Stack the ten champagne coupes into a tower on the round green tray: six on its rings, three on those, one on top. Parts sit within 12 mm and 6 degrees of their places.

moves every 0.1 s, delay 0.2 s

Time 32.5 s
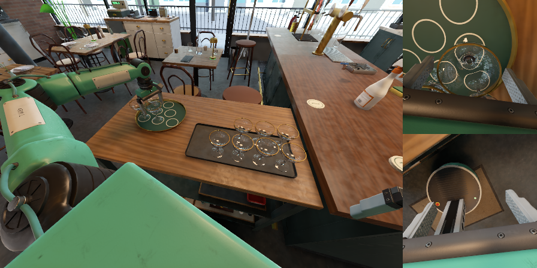C548 R586574257501600500584499446110e652536191 L432618406500600500440500420110e373554328

hold
L501489496
L503477495500499500500
L510465491500497500500
L518461485500495500500
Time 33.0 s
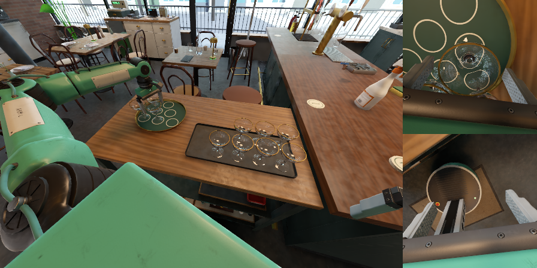C548 R586574257501600500584499446110e652536191 L433613405500600500440500420110e373553327

L528463478500495500500e517482516
L537470473500495500500e520481519
L542478469500495500500
L545487467499495500500
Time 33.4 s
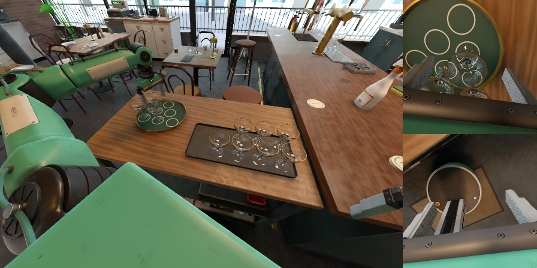C548 R586573257501600500584499446110e652536191 L444598398500600501446501416110e375549329

L546493466499495500500
L547497467499495500500
L547501466499495500500e532481525
L548503466499494500500e535481526
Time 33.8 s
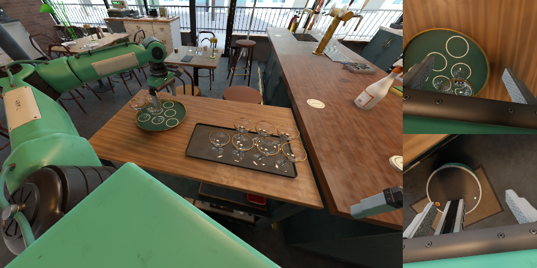C548 R586573258501600500584499446110e652536191 L463594385500600501453501412110e381545334

L547504466500494500500e538482526
L547505467500495499500e541485526
L547506467500495499500e543485525
L547506467499495499500e546487525
